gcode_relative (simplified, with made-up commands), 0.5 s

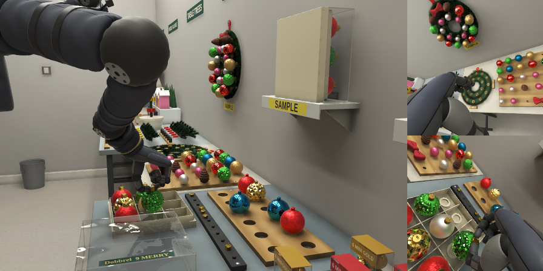R 377 -264 81, 5 -1 -100, 100 -5 5, 3, tips 18 33 106, 19 58 108, 6 44 69, -10 41 61, -21 40 55. L 559 170 428, 0 0 -100, -100 0 0, 96, tips 15 12 123, 21 -106 124, 4 -106 125, -13 -107 122, -28 -104 102. Base. Camera -111 -965 377, 68 72 -18, 73 -69 0

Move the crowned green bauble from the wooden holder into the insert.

T1 G91 G1 X-0.4 Y-0.8 Z-15.2 A-0.3 B-0.4 C-1.0 S0.9
